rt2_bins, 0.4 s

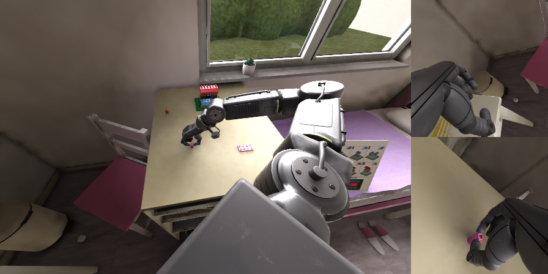R 419 -280 826, 2 2 -100, 67 74 3, 6, tips 14 24 91, 15 49 92, 5 36 63, -8 34 56, -17 33 50. L 502 377 987, 0 -1 -100, -100 -10 1, 22, tips 14 -16 90, 13 -63 92, 5 -37 63, -8 -34 55, -18 -33 50. Base. Head -45 48. Camera 108 -56 1294, 47 -48 -74, -71 -71 0

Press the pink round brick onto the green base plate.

0 110 87 152 128 128 92 255 129 134 126 129 122 126 128 128 124 128 128 126 128 128 125 128 128 128 128 128 128 184 128 128 128 128 128 128 128 128 128 128 128 128 128 128 128 128 128 128 128 128
